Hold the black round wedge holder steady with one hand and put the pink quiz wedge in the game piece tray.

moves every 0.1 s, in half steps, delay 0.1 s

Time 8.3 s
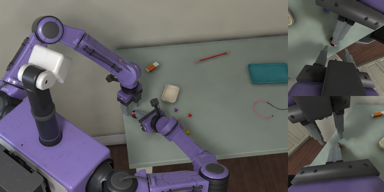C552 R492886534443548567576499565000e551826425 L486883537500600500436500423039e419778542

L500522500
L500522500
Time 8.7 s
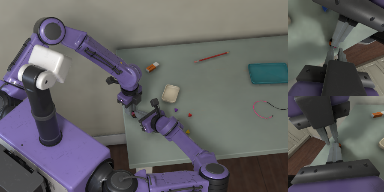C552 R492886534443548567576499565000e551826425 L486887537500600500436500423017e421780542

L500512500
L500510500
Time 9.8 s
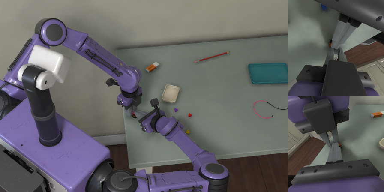C552 R492886534443548567576499565000e551826425 L486889537500600500436500423017e421781542

L502502500500500500497
hold
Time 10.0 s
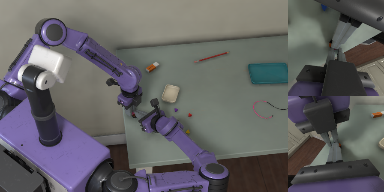C552 R492886534443548567576499565000e551826425 L486889537500600500436500423012e421781542

L500502500500500500497
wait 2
L500498500
L500494500
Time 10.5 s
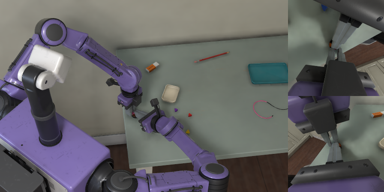C552 R492886534443548567576499565000e551826425 L486889537500600500436500423012e421781542

L500490500
L500486500
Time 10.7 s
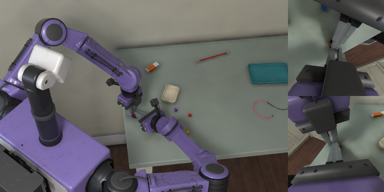C552 R492886534443548567576500565000e551826425 L486889537500600500436500423012e421781542

R500504502 L500482500
L506480502
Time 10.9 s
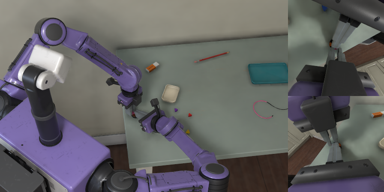C552 R492886534443548567576500565000e551826425 L486888537500600500436500423012e421780542

L525470515500500496500e496500504
L553462532502500492500e504506502
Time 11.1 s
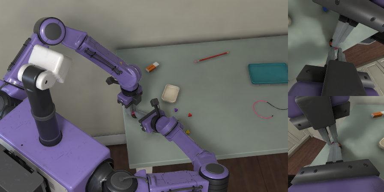C552 R492886534443548567576500565000e551826425 L486886537500600500436500423012e420779542

L584464553504498488500e520522501
L610470568508500486500e538538495
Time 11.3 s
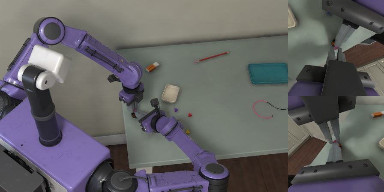C552 R493886534443548567576499565000e551826426 L489883539501600501436501423012e420780542

L621484576509500484500
L627494579509500484500
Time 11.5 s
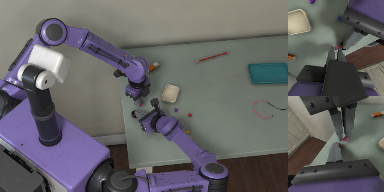C552 R493886534443548567576499565000e551826426 L500880545506600503437506423012e425784542

L621506574509500482500
L612516568509500484500
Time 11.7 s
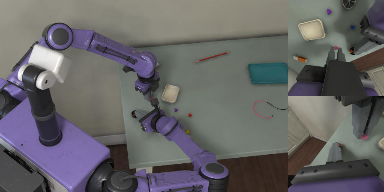C552 R493886534443548567576499565000e551826426 L508879550509599504437509423012e428787541

L590526555508500486500
L569530540506500488500
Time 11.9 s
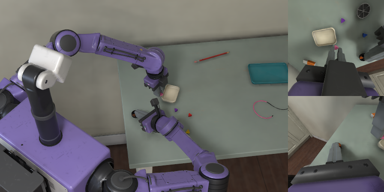C552 R493886534443548567576499565000e551826426 L517880556513599506437513423012e433794539

L541524525
hold
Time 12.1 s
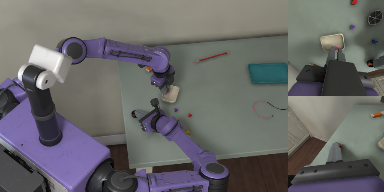C552 R493886534443548567576499565000e551826426 L523883560516598508438516423012e437801537

hold
hold
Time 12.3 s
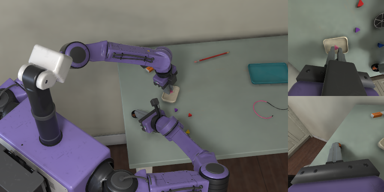C552 R493886534443548567576499565000e551826426 L526884561518598509438518424012e439804536

hold
L502512502502500498500
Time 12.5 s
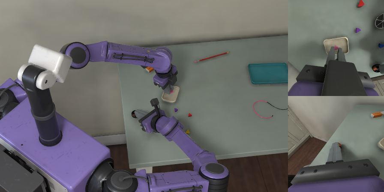C552 R493886534443548567576499565000e551826426 L526884561518598509438518424012e439804536

L504524502
L504528500
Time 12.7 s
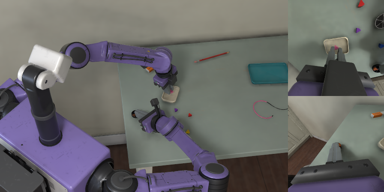C552 R493886534443548567576499565000e551826426 L526884561518598509438519424012e439804536

L502522500500500500508
L500512500
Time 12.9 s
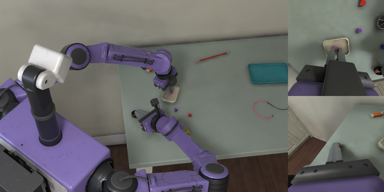C552 R493886534443548567576499565000e551826426 L526887561519598510438520424012e440805536

hold
hold
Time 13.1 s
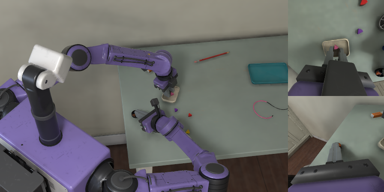C552 R493886534443548567576499565000e551826426 L526888561519598510438519424020e440806535

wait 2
R502490496 L500490500
R506472492 L500474500
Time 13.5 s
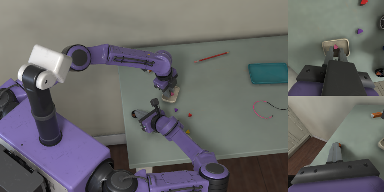C552 R493886534443548567576499565000e551826426 L526888561519598510438519424020e440806535

R519448477 L500446500
R533428461500500500540 L500420500500500500520
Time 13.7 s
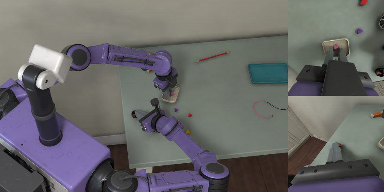C552 R493885533443548567576500565000e551825425 L526887561519598510438519424020e440805536

R542428449e513450430 L498402498e484450505
R542438449 L500398498
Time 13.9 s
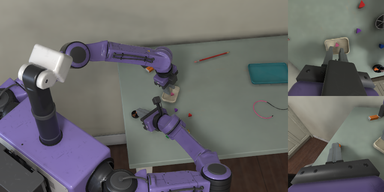C552 R495880531443548567576500565012e552821421 L526882562519598510438519424037e439802536

R529462465 L500414498500500500500
R515482483 L500436502
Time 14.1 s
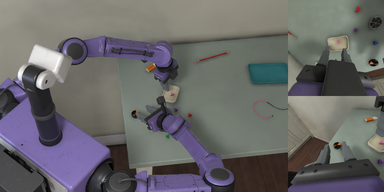C552 R499874527443548567576499565040e553817415 L526873561519598510438520424040e437797536

L500464500
hold
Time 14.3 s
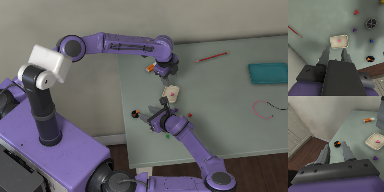C552 R501872524443548567576500565040e553816412 L526867561519598510438520424040e437794536

R500500500 L500494500
hold
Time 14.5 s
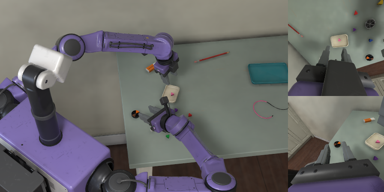C552 R501872524443548567576500565040e553816412 L526865561519598510438520424040e436794536

hold
hold
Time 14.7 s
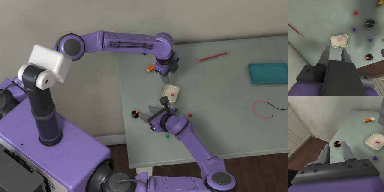C552 R501872524443548567576500565040e553816412 L526865561519598510438520424040e436794536

hold
hold
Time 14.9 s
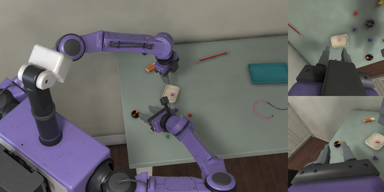C552 R501872524443548567576500565040e553816412 L526865561519598510438520424040e436794536

hold
hold
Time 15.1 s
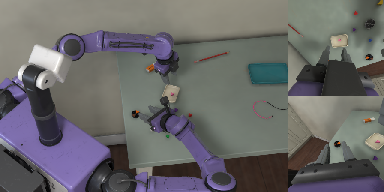C552 R501872524443548567576500565040e553816412 L526865561519598510438520424040e436794536

hold
hold
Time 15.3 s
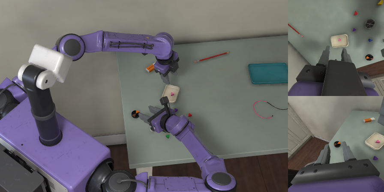C552 R501872524443548567576500565040e553816412 L526865561519598510438520424040e436794536

done
